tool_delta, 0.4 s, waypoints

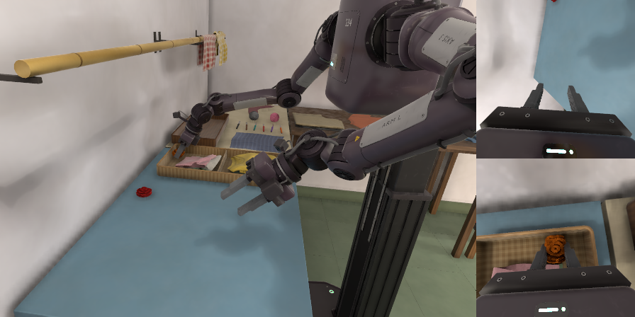R -224 519 1199, -46 88 6, 13 0 99, 32. L 13 359 577, -75 66 5, 66 74 11, 49. Base. Camera 547, 2 40 91, 100 -6 0

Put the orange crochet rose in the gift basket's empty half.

R500500500500500500531 L500500500500500500500 B500500500
